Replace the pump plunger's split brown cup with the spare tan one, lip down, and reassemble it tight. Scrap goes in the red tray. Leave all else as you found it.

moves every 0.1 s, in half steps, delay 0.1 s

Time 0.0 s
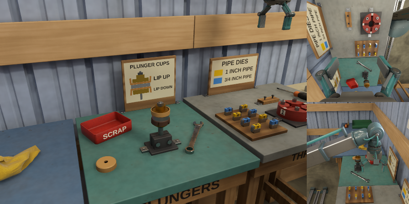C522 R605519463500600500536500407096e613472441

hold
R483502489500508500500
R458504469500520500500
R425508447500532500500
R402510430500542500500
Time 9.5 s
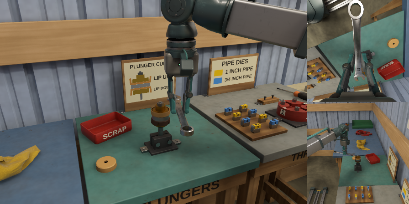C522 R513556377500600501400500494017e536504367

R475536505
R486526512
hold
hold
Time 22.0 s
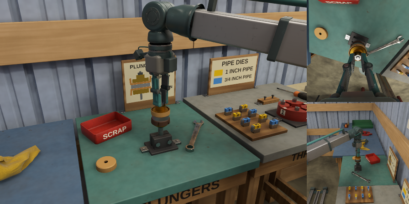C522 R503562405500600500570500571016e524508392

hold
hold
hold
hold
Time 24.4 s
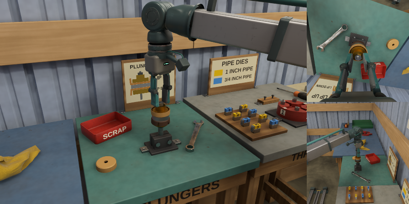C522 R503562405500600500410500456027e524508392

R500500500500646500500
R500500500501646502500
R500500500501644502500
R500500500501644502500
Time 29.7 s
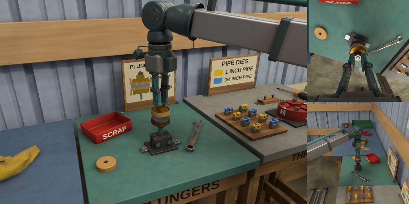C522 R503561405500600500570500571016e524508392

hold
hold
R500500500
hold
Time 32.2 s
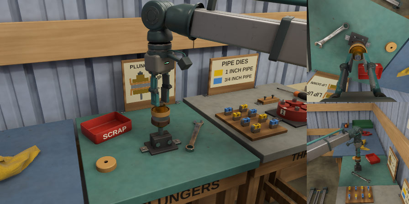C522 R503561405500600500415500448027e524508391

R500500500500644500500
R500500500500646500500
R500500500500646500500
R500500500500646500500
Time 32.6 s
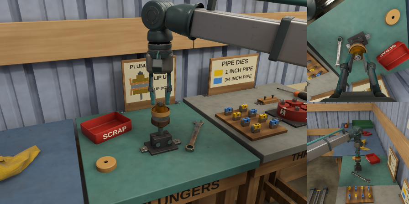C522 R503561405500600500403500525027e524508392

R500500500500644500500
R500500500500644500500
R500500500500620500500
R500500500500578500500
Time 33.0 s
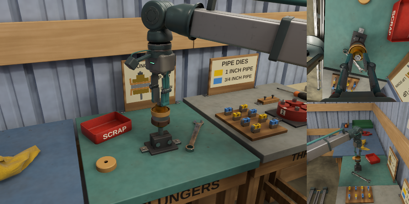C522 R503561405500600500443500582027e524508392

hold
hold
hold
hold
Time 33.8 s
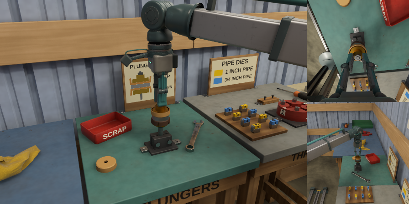C522 R503561405500600500474500596019e524508392

hold
hold
R500500500500492500500
R500500500501456502500
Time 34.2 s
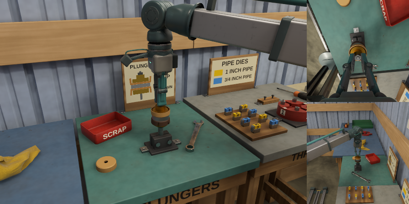C522 R503561405500600500474500596016e524508392

R500500500501412502500
R500500500500380500500
R500500500500364500500
R500500500500358500500
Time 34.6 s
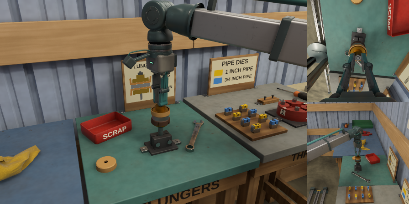C522 R503561405500600500433500574016e524508392

R500500500500356500500
R500500500500356500500
R500500500500356500500
R500500500500354500500
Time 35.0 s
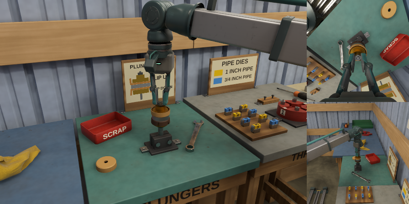C522 R503561405500600500400500504016e524508392

R500500500500354500500
R500500500500354500500
R500500500500356500500
R500500500500356500500
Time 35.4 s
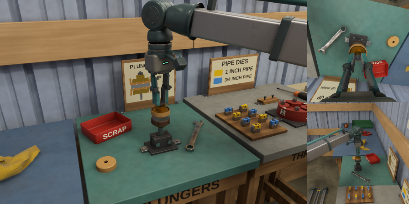C522 R503561405500600500422500438016e524508392

R500500500500356500500
R500500500500356500500
R500500500500354500500
R500500500500354500500
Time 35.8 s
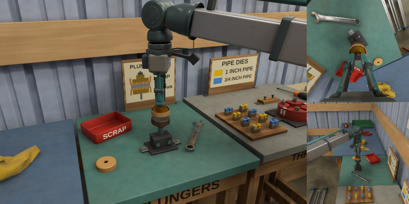C522 R503561405500600500490500400016e524508392

R500500500500354500500
R500500500500356500500
R500500500500356500500
R500500500500356500500
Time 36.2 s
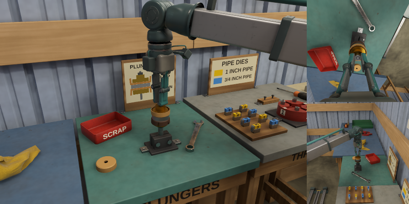C522 R503561405500600500572500431016e524508392

R500500500500356500500
R500500500500354500500
R500500500500354500500
R500500500500354500500
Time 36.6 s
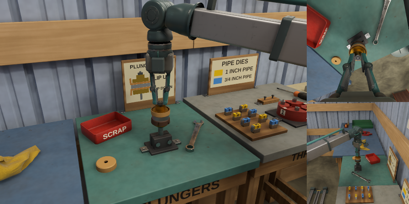C522 R503561405500600500600500494016e524508392

R500500500500362500500
R500500500500400500500
hold
hold
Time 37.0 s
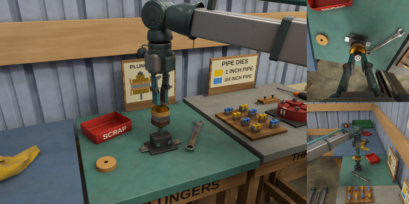C522 R503561405500600500577500564016e524508392

hold
R500500500500498500500
hold
hold
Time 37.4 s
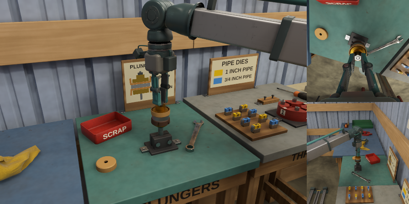C522 R503561405500600500571500571016e524508392

R500500500500500500511
hold
hold
hold
R500500500500524500500
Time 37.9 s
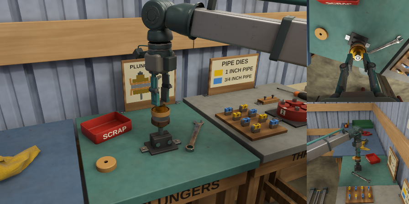C522 R503561405500600500571500571027e524508392

R500500500500566500500
R500500500500606500500
R500500500500630500500
R500500500500640500500
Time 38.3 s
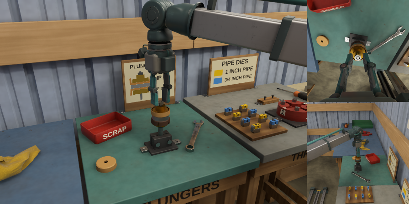C522 R503561405500600500587500549027e524508392

R500500500500644500500
R500500500500644500500
R500500500500644500500
R500500500500644500500
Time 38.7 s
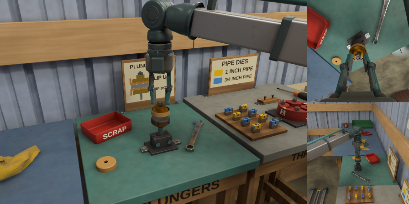C522 R503561405500600500596500473027e524508392

R500500500500644500500
R500500500500646500500
R500500500500646500500
R500500500500646500500
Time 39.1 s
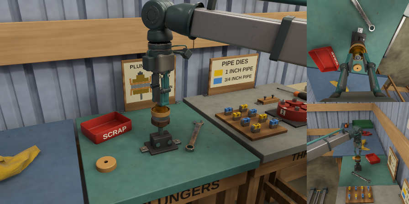C522 R503561405500600500547500412027e524508392

R500500500500644500500
R500500500500644500500
R500500500500644500500
R500500500500644500500
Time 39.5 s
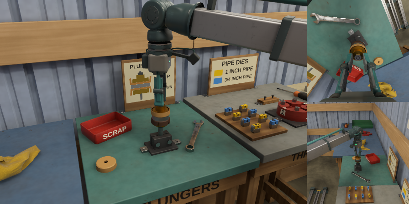C522 R503561405500600500459500409027e524508392

R500500500500644500500
R500500500501644502500
R500500500501646502500
R500500500500646500500
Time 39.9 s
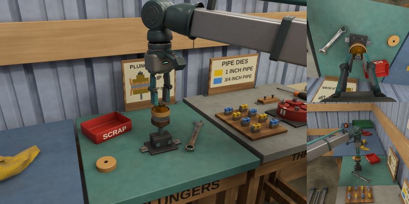C522 R503561405500600500410500456027e524508392

R500500500498646501500
R500500500498644501500
R500500500500644500500
R500500500500644500500
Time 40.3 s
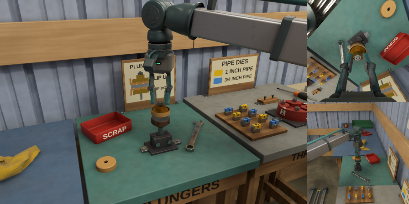C522 R503561405500600500410500544027e524508392

R500500500500644500500
R500500500500620500500
R500500500500578500500
hold
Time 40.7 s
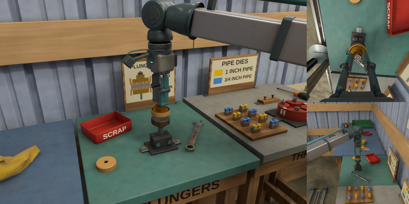C522 R503561405500600500464500593027e524508392

R500500500500514500500
hold
hold
hold
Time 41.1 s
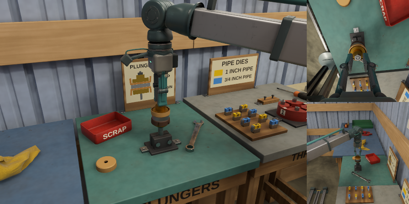C522 R503561405500600500474500596027e524508392

R500500500500500500473
hold
hold
hold
R500500500
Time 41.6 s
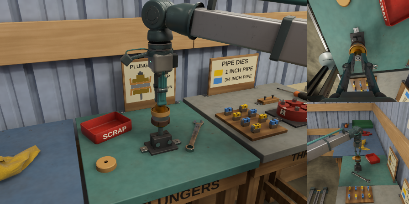C522 R503561405500600500474500597016e524508392

hold
R500500500500492500500
R500500500500456500500
R500500500500412500500
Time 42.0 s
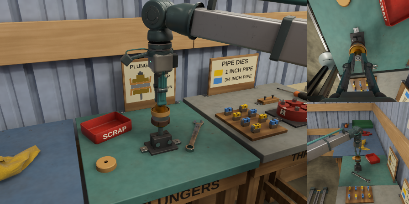C522 R503561405500600500473500596016e524508392

R500500500500378500500
R500500500500364500500
R500500500500358500500
R500500500500356500500
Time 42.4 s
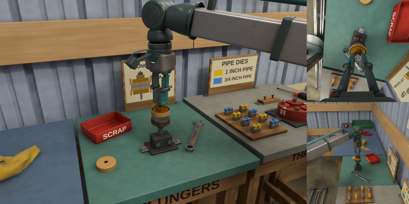C522 R503561405500600500420500560016e524508392

R500500500500356500500
R500500500500356500500
R500500500500356500500
R500500500500354500500
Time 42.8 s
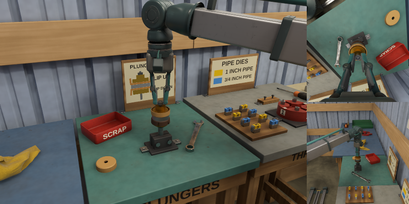C522 R503561405500600500401500484016e524508392

R500500500500354500500
R500500500500354500500
R500500500500356500500
R500500500500356500500
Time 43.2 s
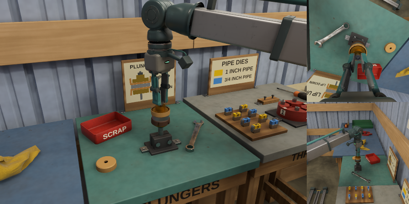C522 R503561405500600500436500423016e524508392

R500500500500356500500
R500500500500356500500
R502500499500356500500
R502500499500354500500
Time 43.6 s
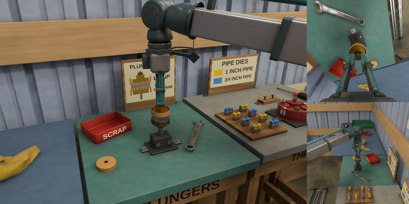C522 R503561405500600500510500401016e524507392

R502500499500354500500
R500500500500354500500
R500500500500356500500
R500500500500356500500
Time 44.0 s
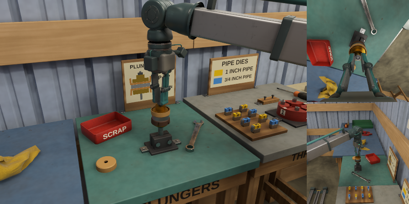C522 R503561405500600500579500439016e524507392

R500500500500356500500
R500500500500356500500
R500500500500354500500
R500500500500362500500
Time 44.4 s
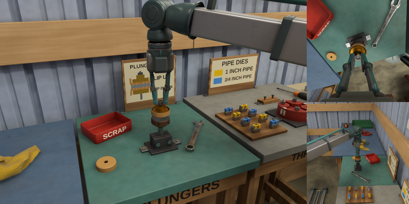C522 R503560405500600500597500524016e524507392

R500500500500400500500
R500500500500444500500
hold
R500500500500492500500
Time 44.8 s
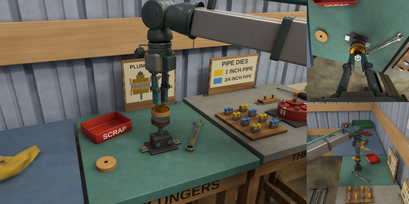C522 R503560405500600500572500570016e524507392

hold
hold
hold
R500500500500500500511
hold
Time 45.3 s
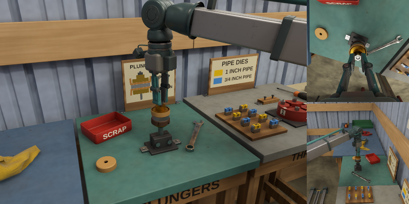C522 R503560405500600500570500571016e524507392

hold
hold
hold
hold
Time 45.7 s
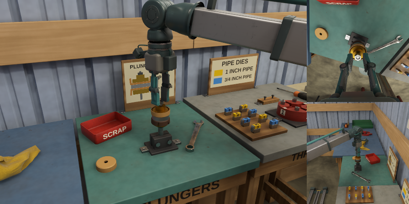C522 R503560405500600500570500571027e524507392

R500500500500524500500
R500500500500566500500
R500500500500606500500
R500500500500630500500
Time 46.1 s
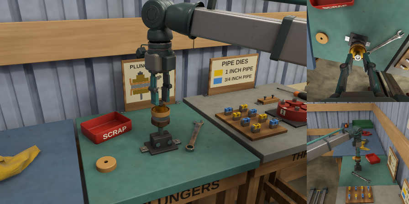C522 R503560405500600500583500556027e524507392

R500500500500640500500
R500500500500644500500
R500500500500644500500
R500500500500644500500
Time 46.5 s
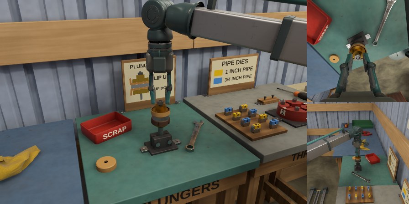C522 R503560405500600500596500473027e524507392

R500500500500644500500
R500500500500646500500
R500500500500646500500
R500500500500646500500
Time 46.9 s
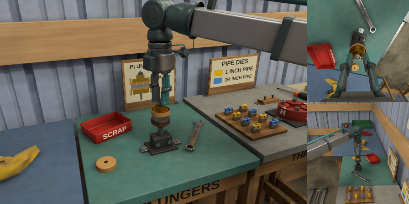C522 R503560405500600500556500417027e524507392

R500500500500644500500
R500500500500644500500
R500500500500644500500
R500500500500644500500
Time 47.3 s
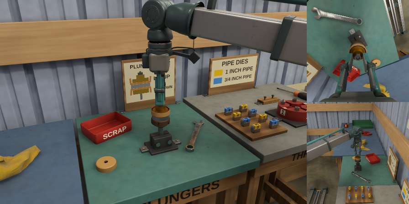C522 R503560405500600500469500405027e524507392

R500500500500644500500
R500500500500646500500
R500500500500646500500
R500500500500646500500
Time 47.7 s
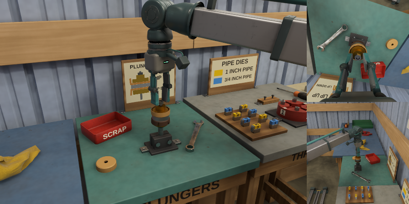C522 R503560405500600500410500457027e524507392

R500500500500644500500
R500500500501644502500
R500500500501644502500
R500500500500644500500
